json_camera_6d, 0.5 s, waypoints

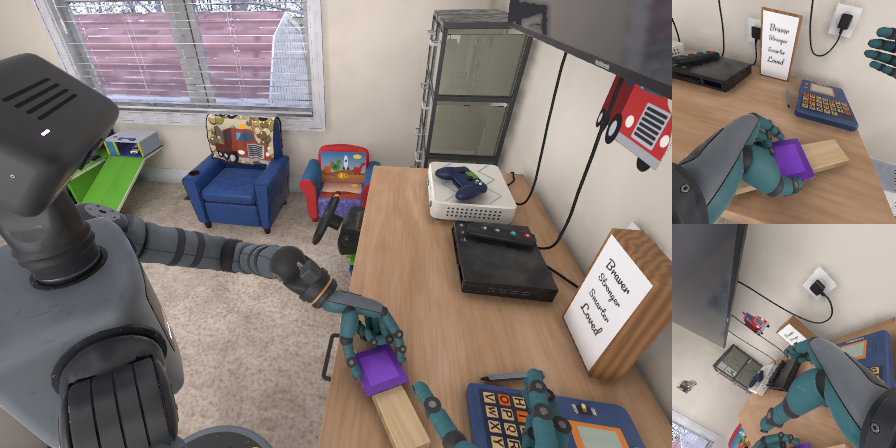R 148 171 346, -4 -58 81, 100 -10 -2, 96, tips 15 -12 123, 21 106 124, 4 106 125, -13 107 122, -28 104 102. L 70 228 555, 26 95 -15, -94 22 -25, 44, tips 15 -7 125, 15 -87 126, 6 -44 71, -10 -40 62, -22 -40 56. Camera 548, -2 -81 -58
{"right": {"position": [0.148, 0.171, 0.346], "rotation": [-0.090, -0.809, -0.581, 0.995, -0.096, -0.021], "gripper": 0.096, "thumb": [0.015, -0.012, 0.123], "index": [0.021, 0.106, 0.124], "middle": [0.004, 0.106, 0.125], "ring": [-0.013, 0.107, 0.122], "little": [-0.028, 0.104, 0.102]}, "left": {"position": [0.070, 0.228, 0.555], "rotation": [0.207, -0.205, -0.957, -0.943, 0.217, -0.251], "gripper": 0.044, "thumb": [0.015, -0.007, 0.125], "index": [0.015, -0.087, 0.126], "middle": [0.006, -0.044, 0.071], "ring": [-0.010, -0.040, 0.062], "little": [-0.022, -0.040, 0.056]}}

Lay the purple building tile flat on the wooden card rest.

{"right": {"position": [0.148, 0.171, 0.346], "rotation": [-0.092, -0.809, -0.581, 0.995, -0.097, -0.022], "gripper": 0.096, "thumb": [0.015, -0.012, 0.123], "index": [0.021, 0.106, 0.124], "middle": [0.004, 0.106, 0.125], "ring": [-0.013, 0.107, 0.122], "little": [-0.028, 0.104, 0.102]}, "left": {"position": [0.070, 0.227, 0.553], "rotation": [0.207, -0.205, -0.957, -0.943, 0.218, -0.251], "gripper": 0.048, "thumb": [0.015, -0.003, 0.125], "index": [0.014, -0.089, 0.126], "middle": [0.006, -0.044, 0.074], "ring": [-0.010, -0.040, 0.066], "little": [-0.022, -0.040, 0.059]}}
